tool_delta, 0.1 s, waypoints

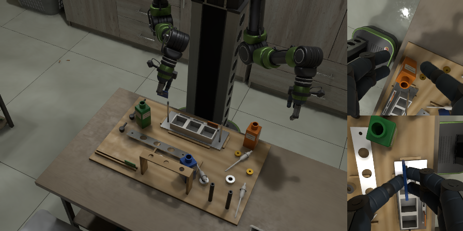R -32 1081 1151, -12 99 11, 42 -5 91, 0, tips 0 -9 145, 12 9 146, -12 8 147. L 467 1045 1005, 2 99 14, -16 14 -98, 40, tips 0 29 145, 12 -28 147, -12 -28 147. Base. Camera 1298, 1 73 68, 100 -1 0

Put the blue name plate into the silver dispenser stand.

R455537538505500505501t500505498i500497499m500496498 L500500500500501501499t500500500i500500500m500500500 B500500500
